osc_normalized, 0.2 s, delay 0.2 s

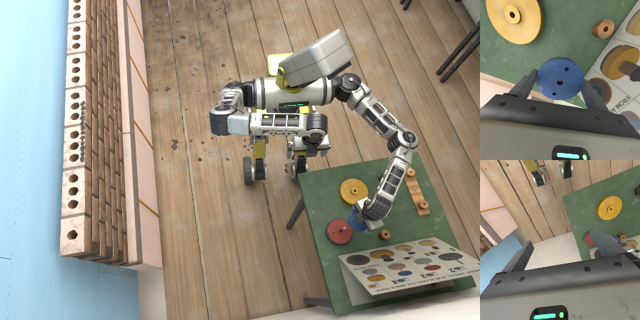R 342 9 357, 0 0 -100, 0 100 0, 110. L 543 227 141, 0 1 -100, 95 32 0, 83. Base. Camera 783 -216 1401, -39 -1 -92, 6 100 -3

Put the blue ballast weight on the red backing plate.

[0.000, 0.000, 0.000, 0.000, 0.000, 0.000, -1.00, 0.000, 0.000, 0.000, 0.000, 0.000, 0.000, -0.33, 0.000, 0.000, 0.000]
